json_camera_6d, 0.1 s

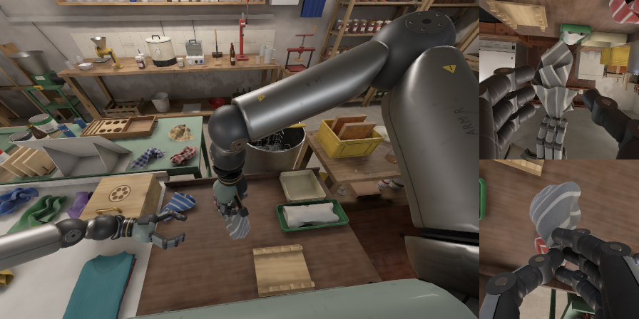R -24 145 506, 0 69 73, -89 34 -31, 0, tips 0 -4 142, 23 2 144, 0 11 148, -23 1 144. L -211 246 574, 95 14 29, -11 -72 69, 49, tips 0 34 145, 23 -33 147, 0 -33 147, -23 -33 147. Base. Camera 776, 0 -69 -73
{"right": {"position": [-0.024, 0.145, 0.506], "rotation": [0.459, 0.643, -0.613, -0.888, 0.336, -0.313], "gripper": 0.000, "thumb": [0.000, -0.004, 0.142], "index": [0.023, 0.002, 0.144], "middle": [0.000, 0.011, 0.148], "ring": [-0.023, 0.001, 0.144]}, "left": {"position": [-0.211, 0.246, 0.574], "rotation": [-0.307, 0.682, 0.664, -0.109, -0.718, 0.688], "gripper": 0.049, "thumb": [0.000, 0.034, 0.145], "index": [0.023, -0.033, 0.147], "middle": [0.000, -0.033, 0.147], "ring": [-0.023, -0.033, 0.147]}, "base": [0.000, 0.000, 0.000]}

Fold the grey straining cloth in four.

{"right": {"position": [-0.024, 0.145, 0.506], "rotation": [0.556, 0.604, -0.571, -0.831, 0.401, -0.385], "gripper": 0.000, "thumb": [0.000, 0.002, 0.139], "index": [0.023, 0.002, 0.144], "middle": [0.000, 0.000, 0.144], "ring": [-0.023, 0.001, 0.144]}, "left": {"position": [-0.211, 0.246, 0.574], "rotation": [-0.306, 0.682, 0.664, -0.109, -0.718, 0.688], "gripper": 0.050, "thumb": [0.000, 0.034, 0.145], "index": [0.023, -0.033, 0.147], "middle": [0.000, -0.033, 0.147], "ring": [-0.023, -0.033, 0.147]}, "base": [0.000, 0.000, 0.000]}
